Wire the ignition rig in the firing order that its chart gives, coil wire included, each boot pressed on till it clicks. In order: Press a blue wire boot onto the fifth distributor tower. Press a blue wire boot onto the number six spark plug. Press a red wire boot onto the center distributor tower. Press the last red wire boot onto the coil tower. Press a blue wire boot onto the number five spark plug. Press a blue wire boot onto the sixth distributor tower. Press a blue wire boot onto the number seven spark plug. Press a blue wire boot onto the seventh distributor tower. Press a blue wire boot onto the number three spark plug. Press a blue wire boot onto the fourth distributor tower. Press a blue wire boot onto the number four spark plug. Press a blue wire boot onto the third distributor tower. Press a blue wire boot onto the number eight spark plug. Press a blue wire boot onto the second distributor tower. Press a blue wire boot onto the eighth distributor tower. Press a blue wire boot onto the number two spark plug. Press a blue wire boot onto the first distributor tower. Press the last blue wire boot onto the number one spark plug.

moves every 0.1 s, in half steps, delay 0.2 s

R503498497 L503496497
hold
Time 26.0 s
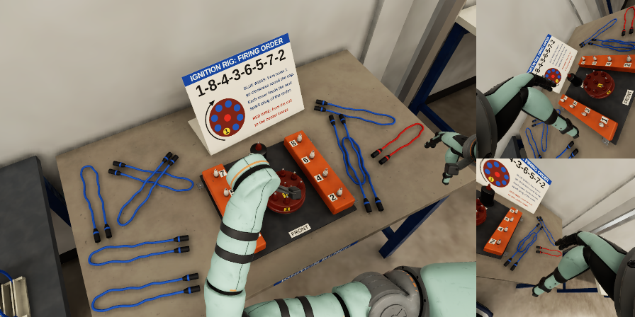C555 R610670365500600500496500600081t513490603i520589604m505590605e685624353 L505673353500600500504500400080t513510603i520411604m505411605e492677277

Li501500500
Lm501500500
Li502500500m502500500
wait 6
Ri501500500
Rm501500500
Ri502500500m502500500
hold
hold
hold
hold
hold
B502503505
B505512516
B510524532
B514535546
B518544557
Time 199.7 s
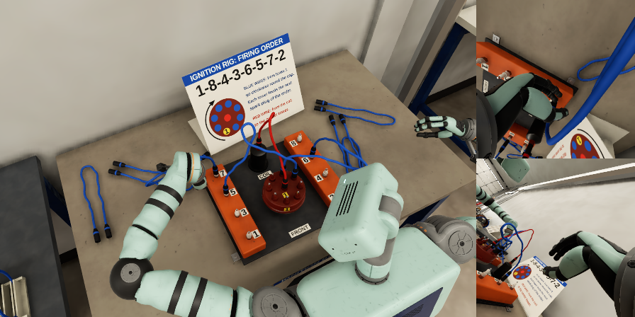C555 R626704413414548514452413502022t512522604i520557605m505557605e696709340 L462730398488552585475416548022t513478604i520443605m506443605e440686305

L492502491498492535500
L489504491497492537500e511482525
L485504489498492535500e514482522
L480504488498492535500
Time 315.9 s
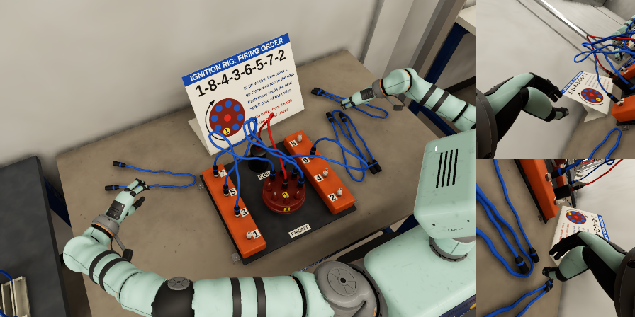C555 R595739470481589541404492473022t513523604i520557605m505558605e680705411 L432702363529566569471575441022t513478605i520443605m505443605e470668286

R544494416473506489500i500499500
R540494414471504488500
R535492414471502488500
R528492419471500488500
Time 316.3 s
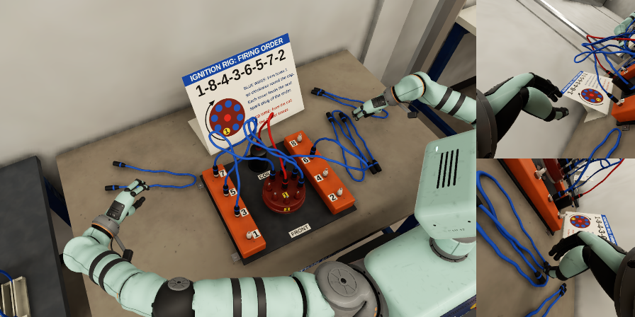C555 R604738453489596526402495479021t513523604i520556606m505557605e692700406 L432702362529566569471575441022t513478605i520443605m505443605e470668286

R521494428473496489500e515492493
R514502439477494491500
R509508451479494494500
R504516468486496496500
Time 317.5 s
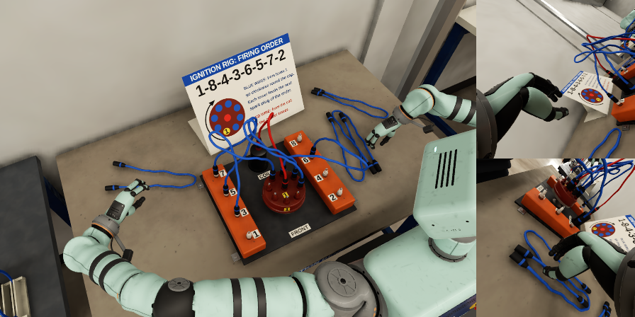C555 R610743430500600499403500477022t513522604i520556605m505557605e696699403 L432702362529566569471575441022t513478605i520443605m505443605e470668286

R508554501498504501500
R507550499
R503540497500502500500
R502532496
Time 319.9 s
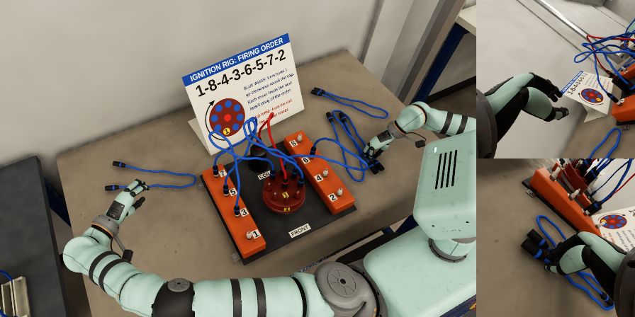C555 R611759430500600498402500480005t513528605i521545606m505547606e696707401 L432702362529566569471575441022t513478605i520443605m505443605e470668286

Rm500494499
Rt499504499i500498499m500498499
Rt500508498i499496499m499497498
Rt500513496i499494498m499496497
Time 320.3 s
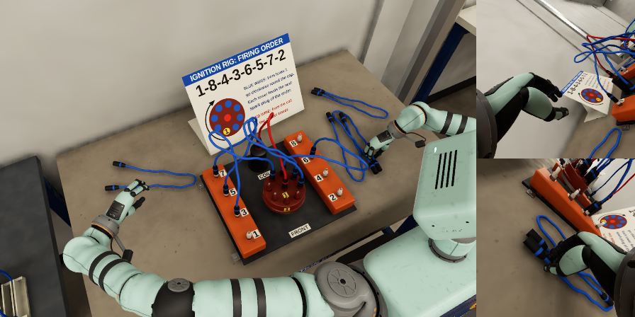C555 R611759430500600498402500480005t513527605i520546605m506544606e696707401 L432702362529566569471575441022t513478605i520443605m505443605e470668286

Rt500514496i498493498m499494497
hold
hold
hold
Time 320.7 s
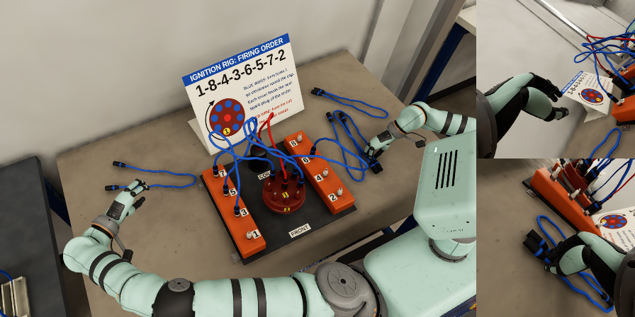C555 R612759430500600498402500480004t513528605i520545606m505545606e696707401 L432702362529566569471575441022t513478605i520443605m505443605e470668286

Rt501516494i498493497m500493496
R503500500t502521492i498490496m500490495
R503484500t502522492
R502466499501500502500
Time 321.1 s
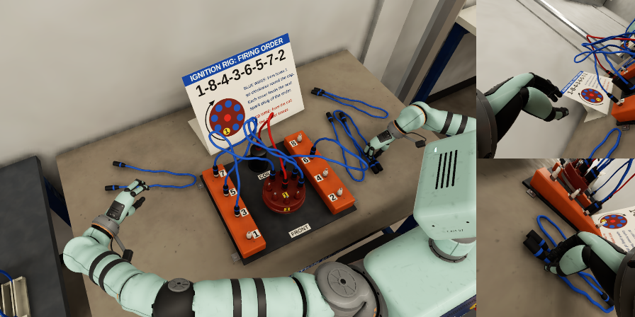C555 R612759430500600498402500480004t514529605i520545606m506545605e696707401 L432702362529566569471575441022t513478605i520443605m505443605e470668286

R497464500507496512500
R492474499515492524500t501522491i496488495m497490495
R484482500517490530500
R480486501516490531500
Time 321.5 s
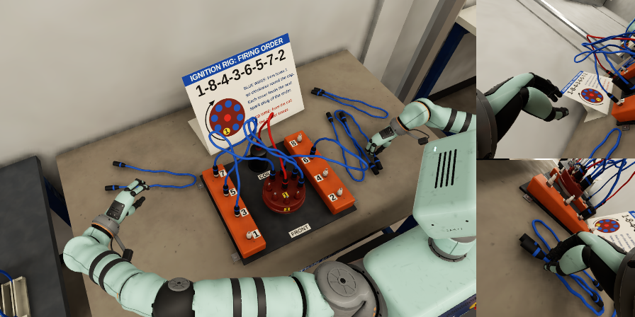C555 R610753430491600504403492477004t514529605i521546606m507545606e699706400 L432702362529566569471575441022t513478605i520443605m505443605e470668286

R477488504516488531500
R474488503516488531500
R474488501516488531500
R475488498516486531500
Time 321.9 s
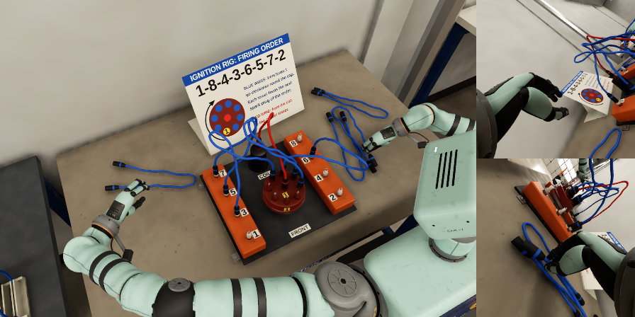C555 R604751431468594514410473466004t513529605i519546606m505545606e699712396 L432702363529566569471575441022t513478605i520443605m505443605e470668286

R475488498514486532500
R476488496513486531500
R478488495514484530500
R476488494514484530500
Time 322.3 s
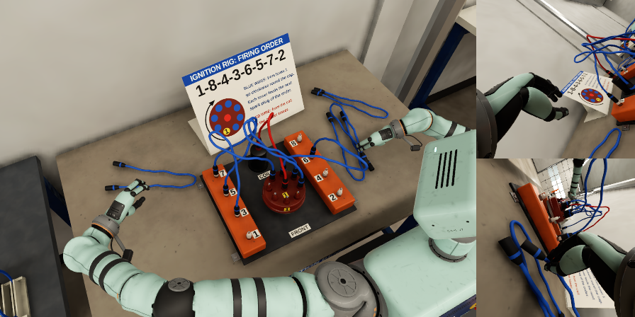C555 R597748431445581518422458454004t513529605i519545606m505545606e697722393 L432702362529566569471575441022t513478605i520443605m505443605e470668286

R478488492514484530500
R479486491514482530500
R481484490514482530500
R483484489515482527500
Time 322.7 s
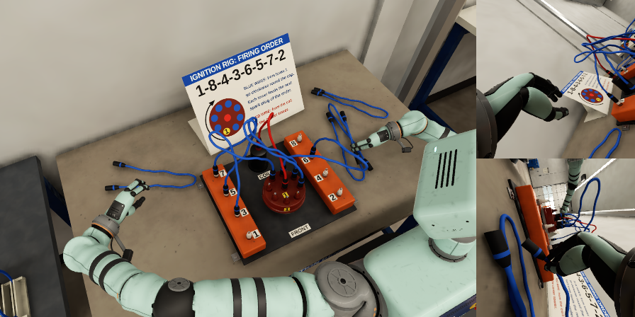C555 R591745430426565518440448439004t513529605i519546606m505545606e691730391 L432702362529566569471575441022t513478605i520443605m505443605e470668286

R483484486516480526500
R484480484516480526500
R486480483516480526500
R486478480518478524500
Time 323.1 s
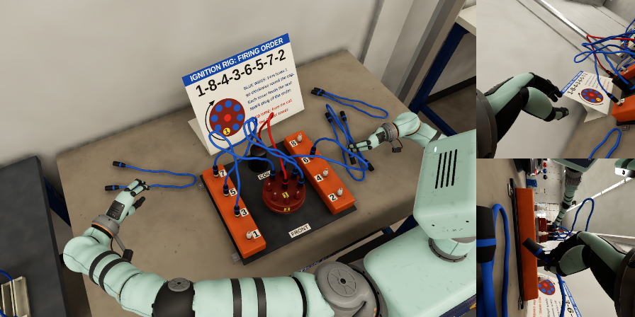C555 R587741427412546512461446426004t513529605i519546606m505544606e685735391 L432702363529566569471575441022t513478605i520443605m505443605e470668286

R488476479519478523500
R489476478518478521500
R489474475520478520500
R489472475522478520500
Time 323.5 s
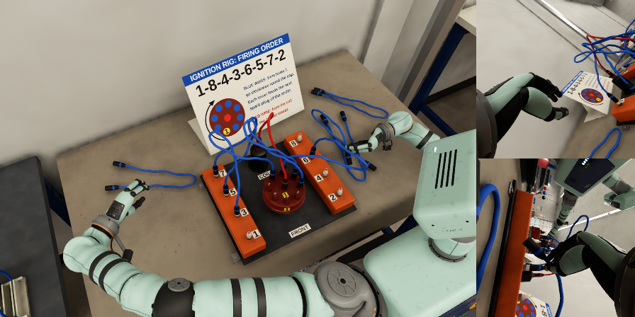C555 R583736423404529502484452414004t513529605i519546606m505544606e680737393 L432702362529566569471575441022t513478605i520443605m505443605e470668286

R488470473524480519500
R488470471525482518500
R487468469527482517500
R484466469528484518500
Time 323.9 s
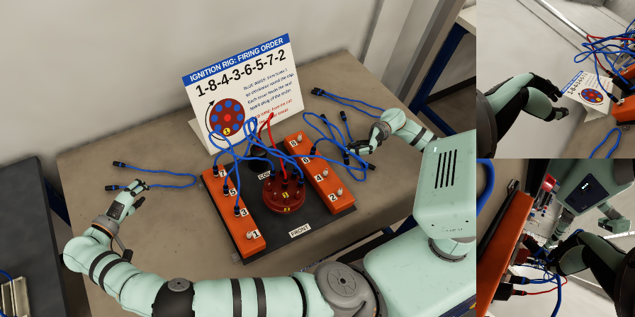C555 R580730416402515491503467406004t514529605i519546606m505544606e676736396 L432702363529566569471575441022t513478605i520443605m505443605e470668286

R481464469530486517500
R479464468531488516500m499490495e476494515
R471464472531492516500
R464466473527494514500
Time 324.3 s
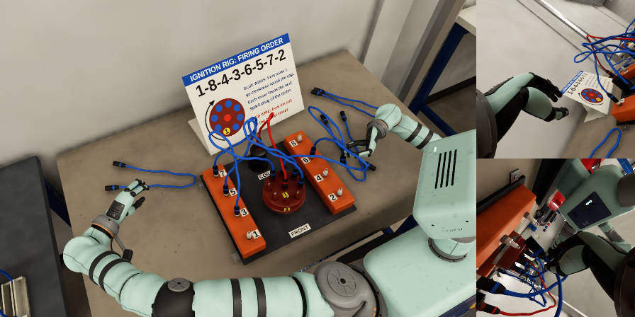C555 R576723409402506483517490402004t514529605i519546606m505544606e672734400 L432702362529566569471575441022t513478605i520443605m505443605e470668286

R458478478518496509500
R457492486
R474508493
R493518498
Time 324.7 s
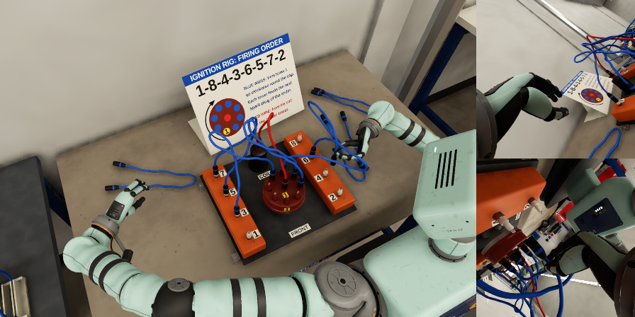C555 R565718405402502480520505402004t514528605i519546606m504544606e665733403 L432702362529566569471575441022t513478605i520443605m505443605e470668286

R504514499
hold
hold
hold
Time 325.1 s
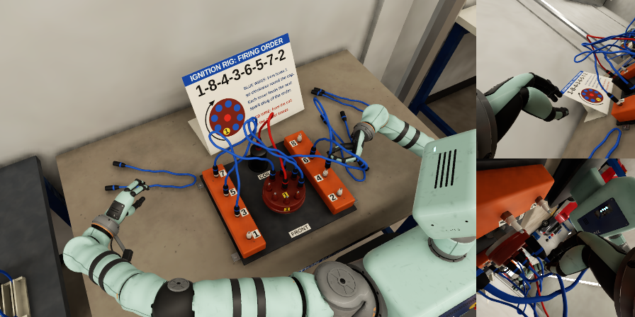C555 R565721405402502480520505402004t513528605i519546606m504544606e664734402 L432702362529566569471575441022t513478605i520443605m505443605e470668286

hold
hold
hold
hold
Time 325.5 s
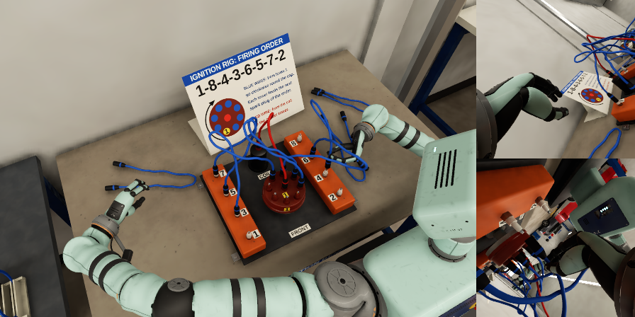C555 R565721405402502480520505402004t513528605i519546606m504544606e664734402 L432702362529566569471575441022t513478605i520443605m505443605e470668286

R502498499
R500500500
R501504502
R503508500t501522492
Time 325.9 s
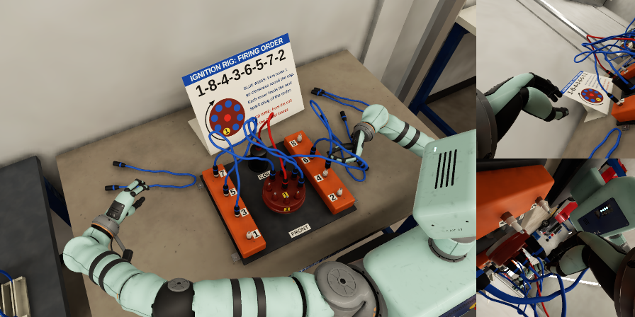C555 R565722405402502480520505402004t513528605i519546606m504544606e664734402 L432702362529566569471575441022t513478605i520443605m505443605e470668286

R502508499i499489496
R502508499
R503508497m500491495
R503508497
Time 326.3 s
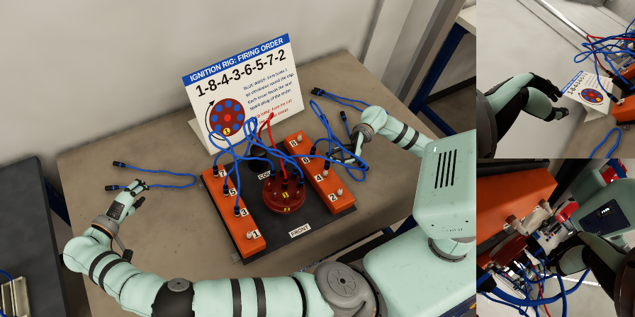C555 R565724405402502480520505402004t514528605i520545606m504544606e664735402 L432702362529566569471575441022t513478605i520443605m505443605e470668286

R503508497
R503508497
R503508497
R503508497
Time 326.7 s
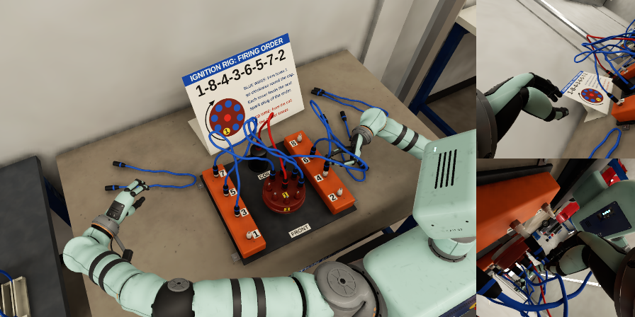C555 R565726405402502480520505402004t514528605i520545606m505544606e664735401 L432702362529566569471575441022t513478605i520443605m505443605e470668286

R503510500
R503510500
R503510500
R503512500
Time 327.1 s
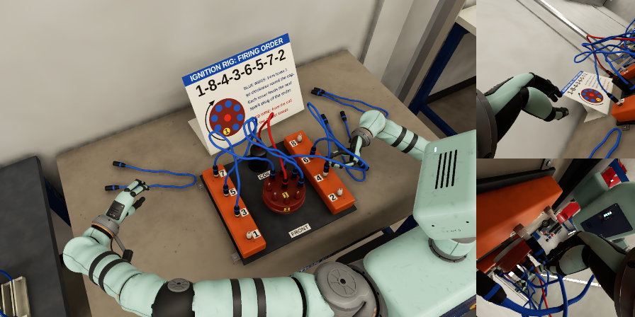C555 R565728405402502480520505402004t514528605i520545606m505544606e664736400 L432702362529566569471575441022t513478605i520443605m505443605e470668286

R502514499
R502516499
R501518502
R503520503
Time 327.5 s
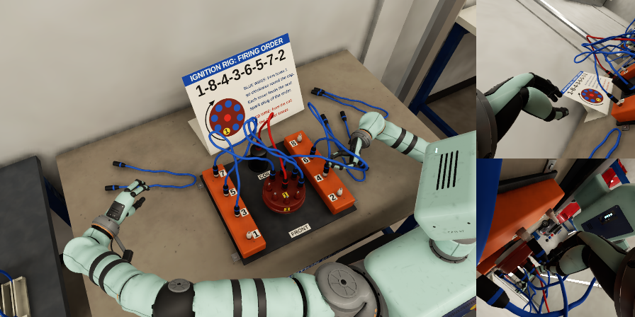C555 R565730404402501480520505402004t514528605i520544606m505544606e664736400 L432702362529566569471575441022t513478605i520443605m505443605e469668286

R503522503m500490495
hold
hold
R502514506
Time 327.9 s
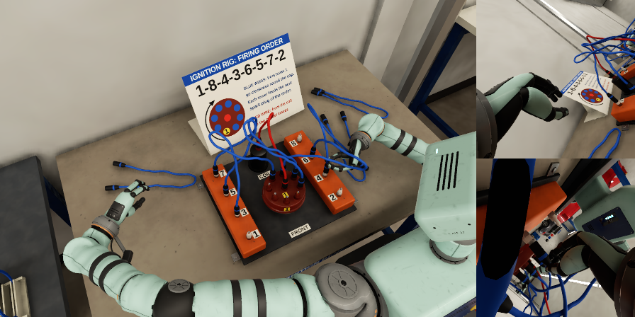C555 R565732404402501480520505402003t510528605i520543605m506545606e664737400 L432702362529566569471575441022t513478605i520443605m505443605e469668286

Ri498491496
hold
R504510505
R504504505t504515495i499498499m499496497
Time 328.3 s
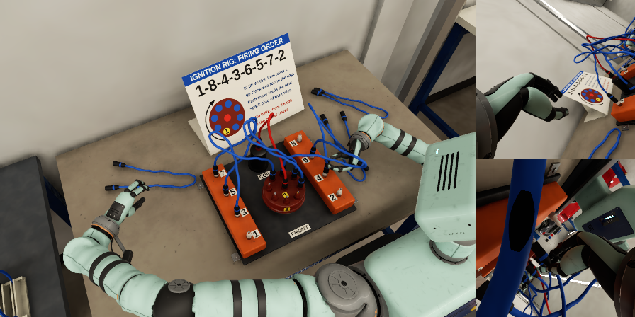C555 R565732404402501480520505402003t509528605i520543605m506545606e664737400 L432702362529566569471575441022t513478605i520443605m505443605e469668286

R504500502t504502498i500507500m499506498
R504500502t503494499i501514501m499512499
Rt505492500i501510500m500512500
Rt504492500i500510499
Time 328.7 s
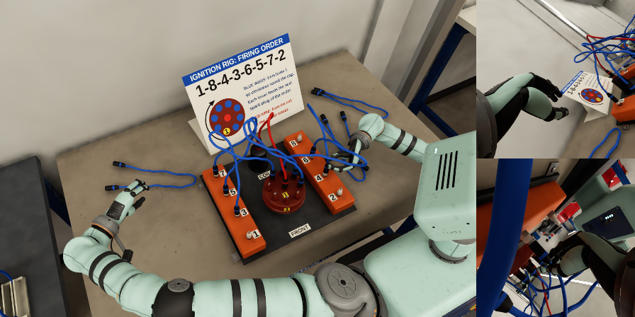C555 R565732404402502480520505402010t510527604i521551606m505550605e665737400 L432702363529566569471575441022t513478605i520443605m505443605e469668286

Rt501496500i499504499m500503500
Rt500499500
Ri499499500
hold
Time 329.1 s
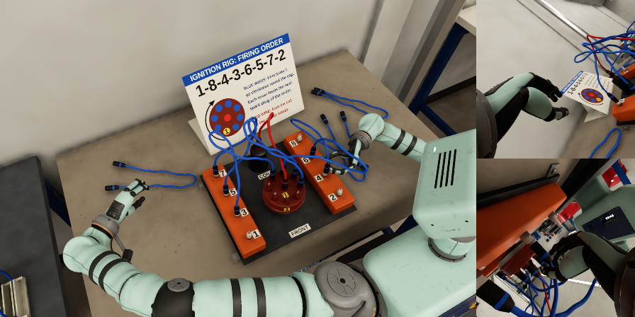C555 R565732404402502480520505402025t513520604i520558605m505558605e665737400 L432702362529566569471575441022t513478605i520443605m505443605e470668286

hold
hold
hold
hold
